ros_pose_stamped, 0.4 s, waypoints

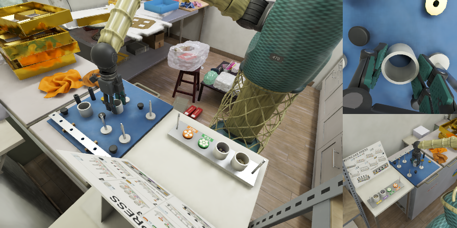R 817 -438 47, -1 0 -100, -97 -25 0, 52. Camera 1092 81 567, -56 -42 -72, -65 76 7
pose: {position: {x: 0.8167, y: -0.4379, z: 0.0473}, orientation: {x: 0.790, y: -0.614, z: -0.002, w: 0.001}}
gripper: {position: 0.0517}

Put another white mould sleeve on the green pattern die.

pose: {position: {x: 0.8165, y: -0.4368, z: 0.0906}, orientation: {x: 0.790, y: -0.614, z: -0.005, w: 0.002}}
gripper: {position: 0.0423}
